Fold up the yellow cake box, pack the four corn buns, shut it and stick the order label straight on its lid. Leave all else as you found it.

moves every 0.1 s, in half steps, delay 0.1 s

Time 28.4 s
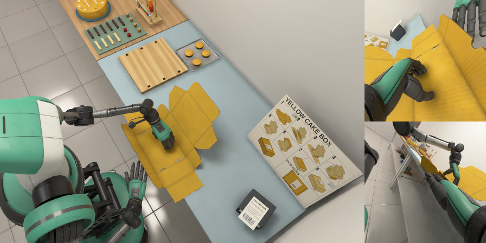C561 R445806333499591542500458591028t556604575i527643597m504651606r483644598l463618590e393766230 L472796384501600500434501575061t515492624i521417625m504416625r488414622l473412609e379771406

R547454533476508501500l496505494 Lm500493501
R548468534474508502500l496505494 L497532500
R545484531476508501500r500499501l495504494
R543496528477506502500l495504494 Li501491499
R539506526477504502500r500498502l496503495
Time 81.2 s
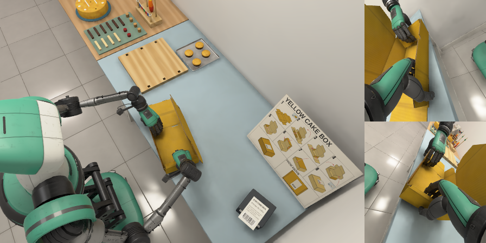C561 R495793351499600503465497594034t515527623i521576625m504576625r488575621l472574609e454768271 L457796403502600500431501573063t515492624i521414626m504414625r487413621l472412609e362767417

R506512498t501504500i500496500m500497500r500499500l501499500 Li500502500
R506510498t501505499i500495500m500497500l501499500
R506506498t500506499i500494500m500496500r500498500l500498500
R506504498t500507498i500493499m500495499 Lm499489503
R506504498t500508498i500492499m500495499r500498500l500498500 Li500503500
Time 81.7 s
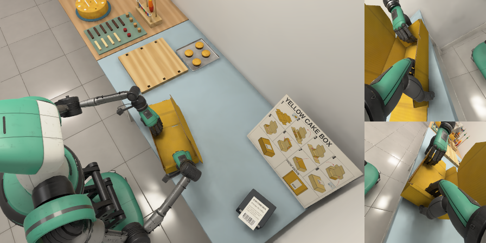C561 R495794350500600501465499594028t516530623i521574625m504574625r488574622l473572609e454768271 L457796403501600500431501573063t515492624i521413625m504414625r487413621l472412609e362767417

R506502498t500509498i500491499m500494499r500498500l500498500
R506500498
R506500498t501510497i500490498m500494499r500497499
R506498498t501511496i500488497m500492498l500498500 Lm499488503
Rt501512496i500487497
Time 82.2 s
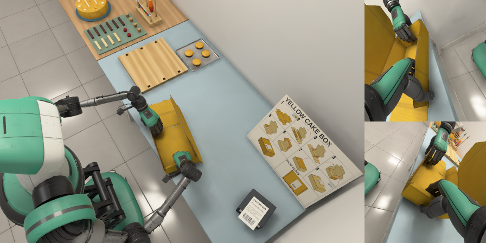C561 R496794350499600500465499594024t516533623i521572625m504572625r488572622l472570609e454768270 L457796402502600500431501573063t515492624i521414625m504414625r487413621l472412609e362767417

Rt501513496m500492498 Li500503500
Rt501514496i500487497r500498500
Rt501515495m500492498
Rt501516495i499486497r500498500l500499500 Li500504500
Rt501517494i499485496m501491497r500497500
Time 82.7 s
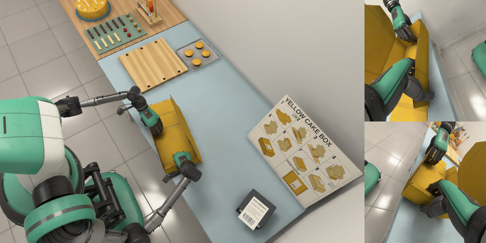C561 R496794350499600500465500594021t516534623i522570625m504571625r488570621l472568609e454768270 L457796402502600500431501573063t515492624i521414625m504414625r487413621l472412609e362767417

Rt501518493i499485496m501490497l500499500 Li500503501
Rt501520493i500484496r500497499l500498500
Rt501521492i500483496m500490497r500496499
R504496502500500500500
R502494506t502523490i499482494m500489496
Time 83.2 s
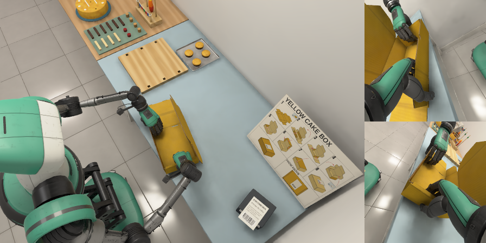C561 R496794350500600500465500594019t516535623i522569625m504569625r487568621l472566609e454768270 L457796402501600500431501573063t515492624i521415626m504414625r487413621l472412609e362767417

R502492509t502524489i499482494l500499500 Li501502500m499487503
Rt502526489i499481494m500489496r501497499
Rt502528488
hold
R502500503t503530486r500498500
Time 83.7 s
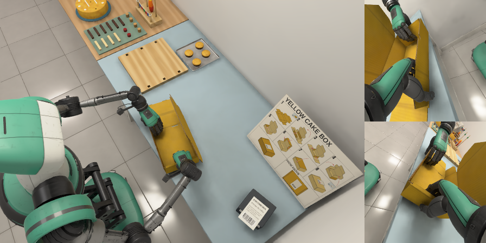C561 R496793350500600500465500594017t516534623i522566625m503567625r488566621l472565609e455768271 L457796402502600500431501573062t515492624i521415626m504415625r487413621l472412609e362767417

hold
Li500501500
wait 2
R501498504 Lm499486502
R501494504
hold
Li500501500
Rr500497499 Lm498486502
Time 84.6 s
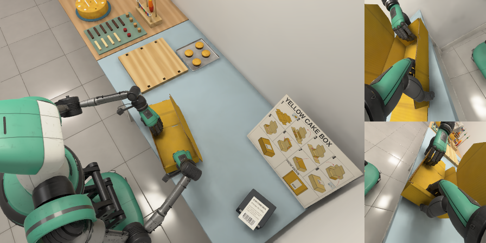C561 R496792350500600500465500594017t516535623i522566625m503567625r488566621l472565609e455768271 L457796403502600500431501573062t515492624i521415625m504415625r487413621l472412609e362767417

Li500501500
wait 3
R501496504
R501492504 Lm499485502
Ri498482493
Li500500501
hold
hold
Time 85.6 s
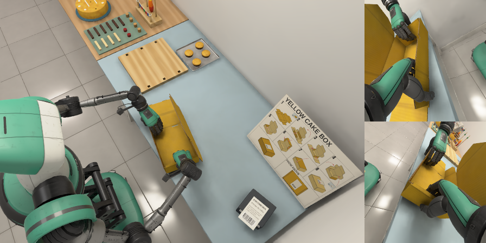C561 R496792350500600500465500593016t515535623i521566625m503566625r488566621l472565609e455768271 L457796403501600500431501573063t515492624i521415625m504414625r487413621l472412609e362767417

hold
Lm498486502
hold
Li500501500
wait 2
R502494503507500502500
R503496500514500505500
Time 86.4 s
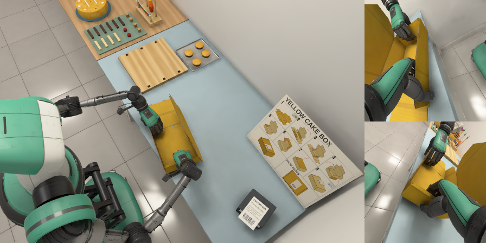C561 R496792350500600500465500593016t515535623i520565625m503566625r488566621l472565609e455768271 L457796403501600500431501573063t515492624i521414625m504414625r487413621l472412609e362767417

R503496498518500507500
R503496498518500507500
R503496498518500507500
R506496498518500507500
R504498499i500483494l501498499
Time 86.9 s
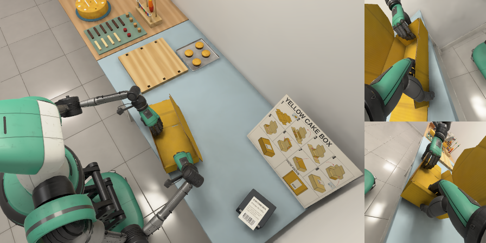C561 R496791350495599513465486593016t515535623i520565625m503566625r488566621l472565609e452770269 L457796403501600500431501573063t515492624i521414625m504414625r487413621l472412609e362767417

hold
R503496500
Lm499487503
Li500502501
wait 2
L496516501
L496498501i500501500m499487502
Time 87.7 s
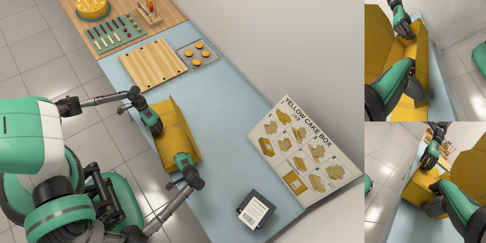C561 R496791350493598517465482592015t515536623i521565625m503566625r488566621l472565609e452770268 L457796403502600500431501573063t515492624i521415626m504414626r487413621l472412609e362767417

Rt504528487l499498500 L496470498
L498436497505500506500
L497396500i501500499m500500499
R497502500 L496378498503498500500m501509498e536474518
R488502501501496502500 L496402485508494494500m501511498
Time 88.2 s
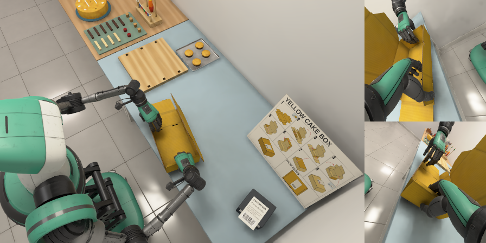C561 R496791350493598517465482592014t515536623i521565625m503566625r488566621l471565609e452770268 L456781403498600502431497572068t515492624i521415625m503404627r487413621l472412609e365764420

R478502504501490502500 L497436472515488486500m501509499
R474502505500486500500 L495460464520484483500
R471500504500484500500 L494462462521482482500i499499500
R471498504500484500500t502526488i500481494r500498500l501500500 L496462461520482483500
R474500505503486500500e494506509 L497462462520482483500
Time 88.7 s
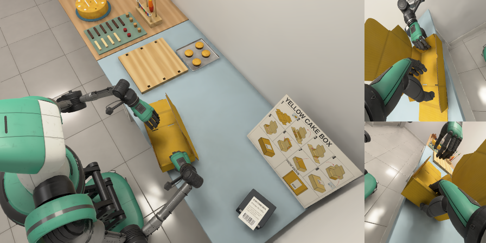C561 R491791351491598516456481588014t516537623i521566625m503566624r488565621l472564609e451770269 L455766396509598517423496563063t515492624i521415625m504414626r487413621l472412609e367763422

R474500505501486502500 L497462462520482480500
R475500504500486500500 L499464466518484481500
R482498503500490500500t501526488m501492497r500497499l500498500 L517472482512490489500
L540482503
L557488523
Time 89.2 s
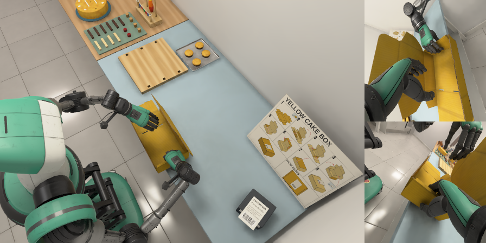C561 R485791352489598516447481583014t516537623i522566625m504565625r488565621l472564609e451771270 L458758390518593532415498552063t515492624i521414625m504414626r487413621l472412609e371762421

Rl499500500 L561488532
L561488539
L560490540
L559496539
Rl501500500 L556502535
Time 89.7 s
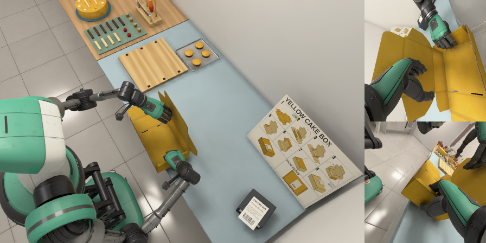C561 R485791352489598516447481583014t516537623i522566625m504565625r488564621l471564609e451771270 L473755398517593532415498553063t515492624i521414625m504414626r487413621l473412609e381758421

Rt501527488i498480493m500490497l501497500 L551510532
L542514526
L500512500
L452510473
Rt500526488i500480492r500498500l500501500 L419516448494498505500
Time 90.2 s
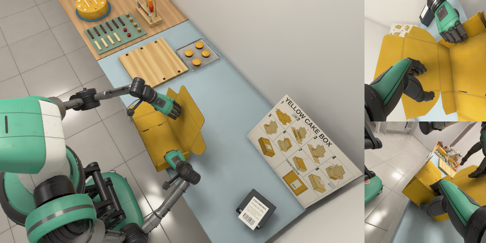C561 R485791352489598516447481583011t516538623i520565625m504564625r488563620l472561609e451771270 L480758403518593532415498553063t515492624i521414625m504414626r487413621l473412609e386756421

L412528438484494512500
L425550439474492519500e456540478
Ri500481493l500499500 L445572449468490521500
L477594470467490522500
R500500500 L504608489468492521500
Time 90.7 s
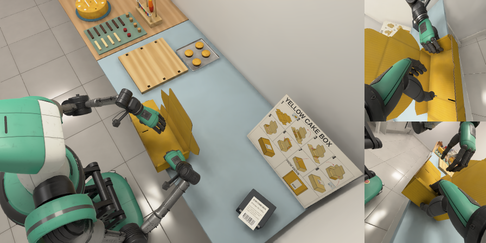C561 R485791352489598516447481583011t516538623i521564625m504563625r487563621l472562609e451771270 L462769389505599515412497548063t515492624i521414625m504414626r487413621l472412609e374765417

L518618501476494515500
L516616505488498507500
L508594501
L504566499499500498500
L502540499
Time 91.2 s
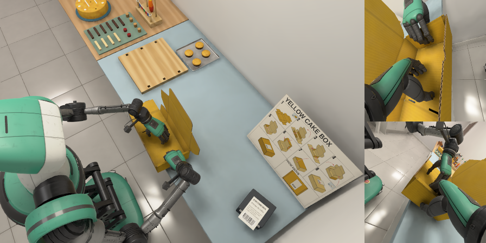C561 R485791352489598516447481583011t516538623i521564625m504563625r487563621l472562610e451771270 L465795388497600501411497546062t515492624i521415625m504415625r487413621l472412609e368771412

Rt501527488m501492497r500498499l501497499 L497536502
L495534504i500497501m499496501
Rt501529487i499482493
Li500495501m499495501
Lm499494501
Rt501531485i499482493m500492496r500499500l500499500 Li500494501
R501492502 L494526502m499494502
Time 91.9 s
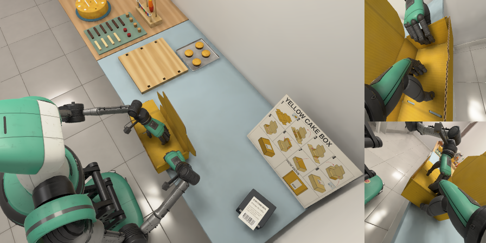C561 R485792352489598516447481583010t515537624i521562625m504562625r487562620l473560609e450771270 L466796388501600499411501546060t515492624i521417625m504417624r487413621l472412609e366771411

R501494502 L494520502i500493501m499494502
R501496502500498500500 L493516500504498509500m500494502
R503496500500494500500 L492516499504494509500i501493501
R503496500500492500500 L489516496505492506500m500495502
R501496502500490500500 L487518492505490506500
R501494502500490500500t502531485i499482493m501492497r500498500l500498500 L487518490503492508500m500498501
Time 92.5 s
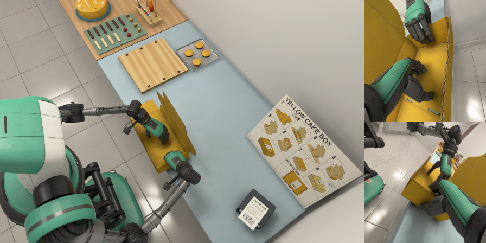C561 R485792351489598515445481581009t515537624i521562625m504561624r487561620l472560609e451771270 L465796388500600500410500543064t515492624i521414626m504412625r487413621l472412609e365772411

R501494502500490500500 L487518490502492509500
R501494502500492500500 L487524492502494509500i501498499m501501501
R501492502m500493497r501498500 L490532493i501499499m502502501
R503488500504498502500 L491536494i501500499m502504501
R505486496507498502500 L489536496i501501500m503504502
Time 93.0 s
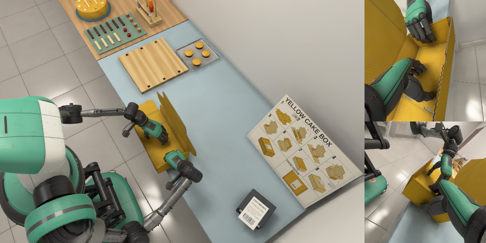C561 R485792352488598514440482578009t516537624i521562625m505561625r488559621l472558609e453769272 L464796387501600500407501536067t515492624i521411625m502410625r487413621l472412609e363773410

R506486495509500506500t500530485r500497499 Lm503505502
R508486494509500506500t500531485i499480492m500492497l500499500 L489536496i501501501
R510486493506500505500 Li501502501m503506502
R508486494 Lm503507502
Rt499530486i499479492l501498499 Lt499499500i501503500m503508502
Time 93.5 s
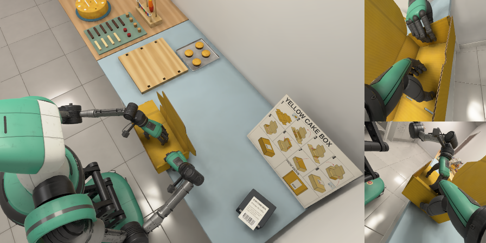C561 R486792351485597520440475576008t516539624i521563625m504561625r488559621l472558609e452770271 L464796387502600500407502536066t516492624i521412625m503410625r487413621l472412609e362773409

Li500503501m503509502
Lt498499501i500504501
Lm503510502
Rt504533482m501490496 Lt498498500i500504500m503510501
Lm503511501
Lt497498500i499504500
L486536498i499504500m502512501
R504490499 L486524498i499505500
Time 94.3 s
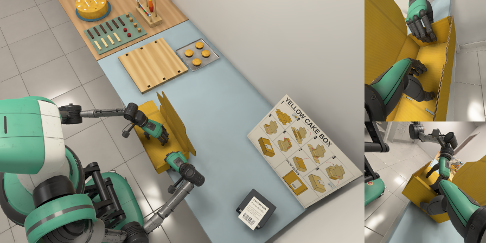C561 R486791350484597520440475576007t517540624i521563626m504561626r488559621l473558609e452770271 L464796386503600500407502536065t515493625i522413625m504412625r487413621l472412609e362773409

R504492499 L487512500i499505500m502512501
R506496498 L491500502t500499500
L495490504503504510500t501501500
R503500498t502532483m500490495 L501490504502510506500i500498500
L508494504501516504500t501501500i500497500m500502500
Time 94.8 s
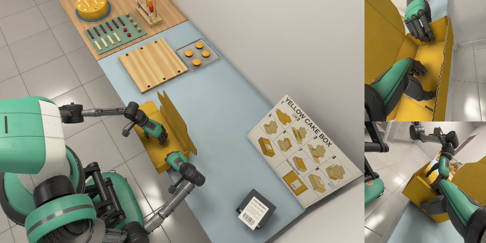C561 R487791351484597520440474576007t518540624i521563626m504560625r488559621l473558609e452770271 L463795387498600501407498538056t514491625i521418625m506423626r487413621l472412609e364772410

L510498503501520502500m499494500
L510498503501522502500i500498500m498491499
L510498503500522500500
L510500503500522500500
Rt501531483i499478491 L506512501
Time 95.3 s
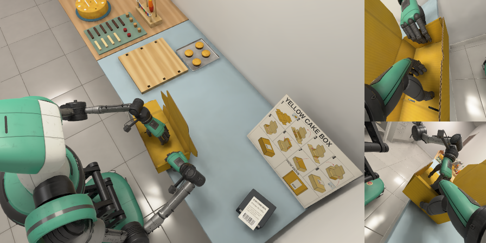C561 R487791350484597520440475576007t518540624i521563626m504560625r488558621l473557609e452770271 L466794388497600502415496553062t514492625i521415626m504415625r487413621l472412609e369770412

L503524500
L498532501
L496538501m500499500
R502492499 L497538502501500504500
R503486498 L495534504m500497501
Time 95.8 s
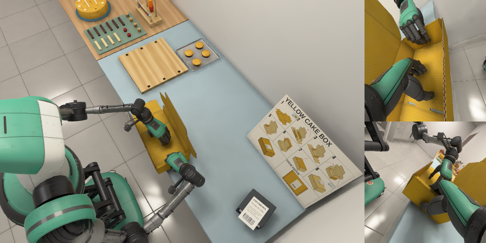C561 R486792350484597519441475576007t517539624i522563626m504560625r488558620l473557608e452770271 L467796387500600500418500557060t514492625i521417625m504417624r487413621l472412609e369770412

R506482495
R508482494 Li500496501m499496502
Lt500500499m499495501
Lm499496502
Rt500532483 Lt500501499
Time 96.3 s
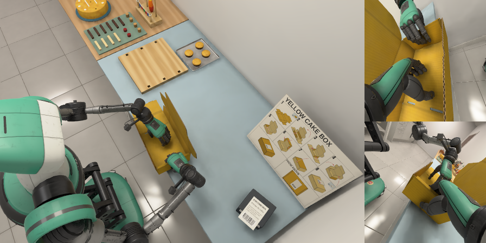C561 R487792349484597520441475576007t517540624i522563626m504560625r488558620l473557608e452770271 L467796387501600499418501557061t515491624i522415625m504415625r487413621l472412609e369770412

Lt500501500i499497501m499497502
hold
hold
R503488500491500494500
R501490502480500490500 Lm499497501
R501492504475498486500 L495534504i499498500
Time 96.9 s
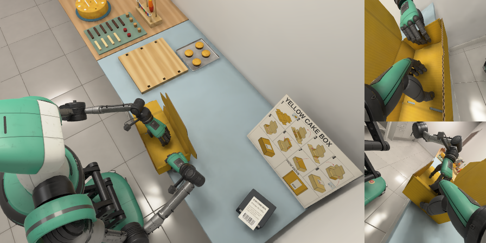C561 R487792349487598515440480578007t517540624i522563626m504560625r488558620l473557608e453769271 L467796387501600499418502558063t515492624i521414626m504414625r487413621l472412609e368770412

R499494506472498486500
R500496507472500486500 Lm498497502
R499498506473500488500 Lt500499501
R501498504481500492500 Li499499500
Lm499498502
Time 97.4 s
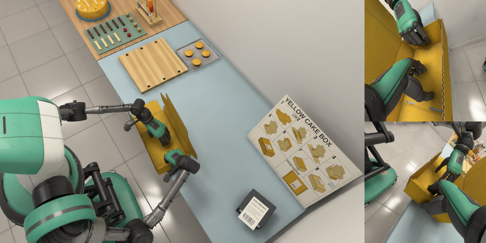C561 R487792350498600493439504579006t517539624i522562625m504559624r488557620l473556608e457766274 L467796387501600499418501558063t514492624i521414626m504414625r487413621l472412609e369770412

Lt501500500
Rt500533482i498480492m501493497r500500501
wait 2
R503496500t499526488i498485495m500494498r500498499 Li499499500
R503494500t499509497i499495499m500498500r500499500
R503490500t500499500i500501500m500501500r500501500l500501500 Lt502499500
R503490500t500499500i501501500r500502500l500502500
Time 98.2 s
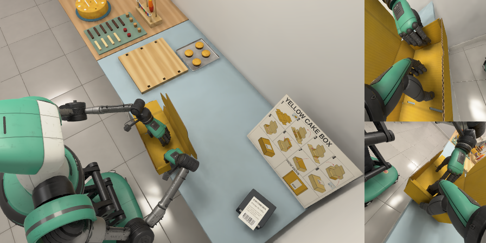C561 R487792350499600491439506579009t517538624i522563626m504560625r488557621l473556608e458766275 L467796387501600500418501558063t514492625i521414625m504414625r487413621l472412609e369770412

R503490500t500499500i501500500m500500499r500502499l500503500 Li499500500
R503494500t500499499i500500499m500501499r500502500l500503500
R506496501t500494499i500503499m500504499r500506500l500507500
Rt499486500i499508499m500510500r500510501l500510501 Lm499498503
Rt499488500i499508499m500511500l499510501 Lt502499500
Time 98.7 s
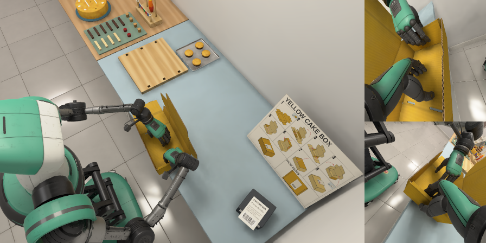C561 R487790350499600491439506579020t517533624i523569626m504566625r488563621l473563608e458765275 L467796387501600500418501558063t515492624i521414625m504414625r487413621l472412609e369770412

R503502500t499493500i498506499m500509500r500506501l499507500
Rm500503500 L496532505504498509500
Rm500497500l500502500
Rm500494500 Li500501500
Ri500499500
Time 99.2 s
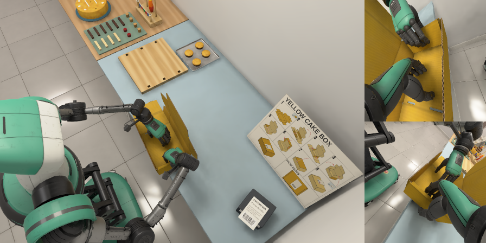C561 R487790349499600491439506579038t516523624i520577625m504574625r488571622l472572609e458765275 L467796387501600500418501558063t515492624i521414625m504414625r487413621l472412609e369770412

Ri500498500m500495500
Ri500496501 Lm499498503
Ri501495501m499496500 Lt501498500
Ri501495501m499496500
Ri500496500
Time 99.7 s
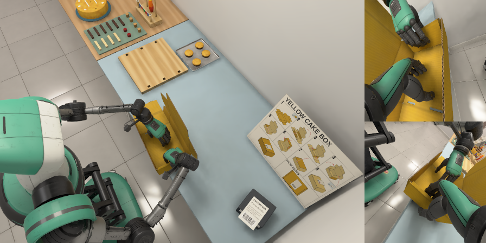C561 R487790349499600491439506579034t516523624i521574626m504570626r488571622l472573609e458765275 L467796387501600500418501558063t515492624i521414625m504415625r487413621l472412609e369770412

Ri500496499m500497499
hold
Ri500496499
R504502502i500499500r500498500l500498500 Lt501499500i500499500m499496503r500499500l500499500
R511504504504508499500t499504500i500500501m501499500r500494500l500495500 Lt501506500i500493500m499489502r500494500l500494498
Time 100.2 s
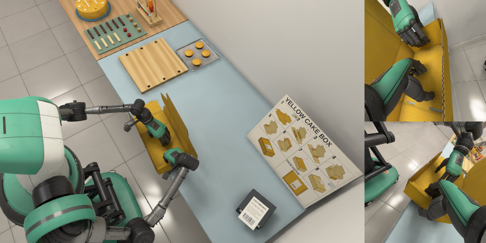C561 R487790350499600491439506579032t516523624i521571625m503568625r488570622l472573609e458765275 L467796387501600500418501558063t515492624i521414625m504415625r487413621l472412609e369770412

R520508510509520498500i500501500m501500500l500495500 Lt501513500i500488500m499481502r500488500l500490496
R527512512512526499500r500494500l500495500 Lt501517500i500480499m499476501r500489500l500489496
R528514514512528499500t500503501r500494500l500495500 Lt499512499i500480498m498474500r500491500
R523512508509520498500t500503500r500499499l500495500 Lt499504500i500493499m498473500
R512512503t500504500l500495500 L500530500t499499500i500503501m498473499
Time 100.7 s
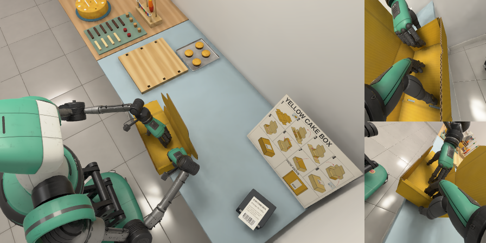C561 R491791352499600499454501589028t515528625i521572625m504569625r488563622l472565609e456767273 L466797388501600500418501557094t516509624i521394624m505407625r487399622l473400605e368770412

R506510501t500502500l500495500 L498516501i500505501m498476498
R504510502t501504499i500498500m500499500r500501500l500505500 L499494498m498478497
R504510502t501509497i500496499m500498499r500499500 L508458497502504509500i500501500e531492502
R502508499t501513496i500495499m500497499 L512416493501506504500m500503500
R499506498 L506396478498498497500m501514502
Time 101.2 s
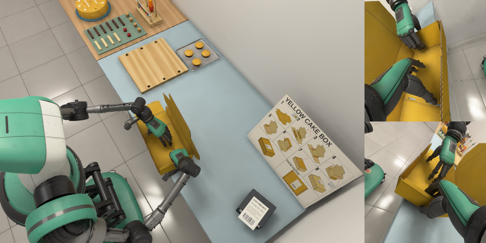C561 R492793352500600500456500590022t516531624i521569625m504568625r488565622l472566609e455768272 L467792388498600501419498558096t515508624i521399625m502381623r487398622l473401605e370770413

Rt500507499 L496398458496482491500m501516502
Ri500498500m500497499r500497499l500499500 L484418432492466486500
L474442415491456482500m501505501
Rt500505499i500497500m500496500 L465470409492448476500
Rm500497500l500499500 L463488410491442472500
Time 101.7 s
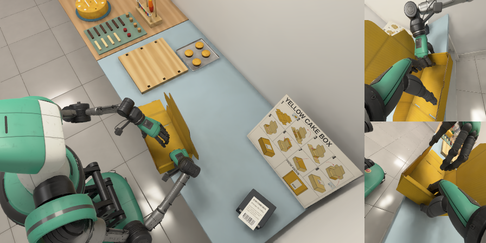C561 R492794352500600500455500590016t515536623i521567624m504566624r488564621l472567609e455768272 L465771373510599497408510538094t515507624i521399625m504398625r487398622l473401605e373770410

Rt501506499l500498500 L476498414493440468500e448548417
Rt501506498i500498499m500497499 L495504416495440466500
Ri500497499l500498500 L517516422499440468500
Rt500506498m500496499 L531530427502442473500e513520420
Rt500505499 L527542450504460482500e517508462
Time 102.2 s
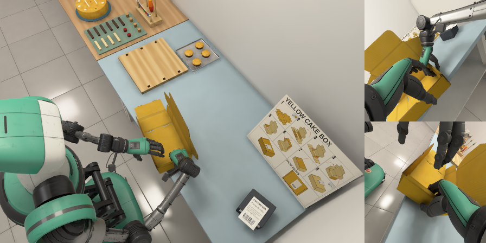C561 R492794352500600500455500589012t516538623i521565624m504564625r488563621l472564609e455768272 L464772353536593505408537487094t515507624i521399625m504399625r487398622l473400605e363781389

L517550480503482490500e502500496
L507540500e488500507
Le492500506
Ri499497500l500499500
Rt500505499m500496499r500500501
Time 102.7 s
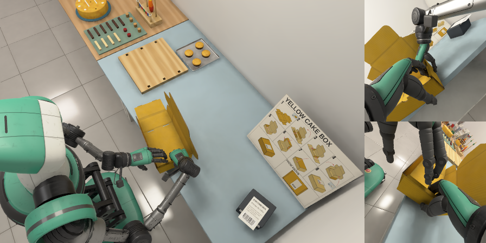C561 R492794352500600500455500590011t516538623i521565624m504564625r488563621l472564609e455768272 L468780349541591511413542476094t515508624i521399625m504399625r487398622l473401605e364782385

hold
Rt501505498i500497499l500499500
Rt501506498i500496499m500496498r500499500
Rr500498499l500499500 L498500501
hold
Rm500496499
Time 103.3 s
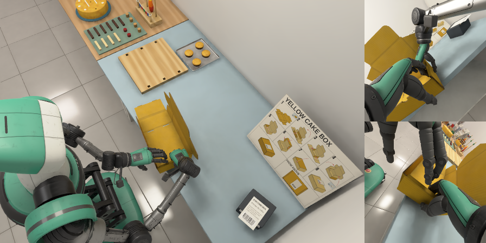C561 R492794352500600500455500590009t516539623i521563624m504562625r488562622l472562609e455768272 L468780349541591511413542477094t515508624i521399625m504399625r487398622l473400605e364782385

hold
hold
Rt500505499m500497499 L501512504500504500500
Ri500498500 L502520506500508500500
L502522506
Rl500499500 L501516502
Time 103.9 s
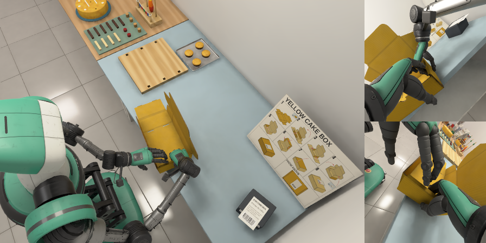C561 R492794352500600500455500590009t515539623i521563625m504562625r488562621l473562609e455768272 L468782349541591510412542479094t515508624i521399625m504399625r487398622l473400605e363782387

Ri500497499m500496499 L500514500
L500516500
L500518500i500502501
L502520499i501504501
Rt501506498 L502520499
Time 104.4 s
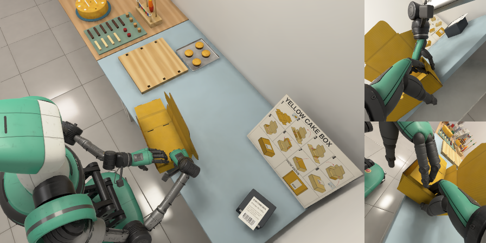C561 R492794352500600500455500590008t515538623i521562624m504561625r488561621l473561609e455768272 L468785350542590510412543479096t515508624i520394624m504399625r487398622l473401605e361782388

L502522499i502507502
Li502509503
L503520500i502511504
Ri500499500 Li502513504
Li501515504
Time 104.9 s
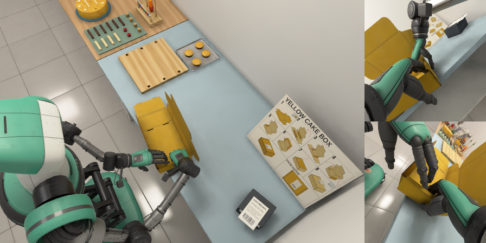C561 R492794352500600500456500590009t515538624i521562624m504561625r488561621l473561609e455768272 L468787350544589510413545479096t515507624i521394624m504399625r487398622l473400605e360782388

L502502499
Rt500507498 Li502504501
Li502501500
Li502499500
Rl500499500 Li502498499
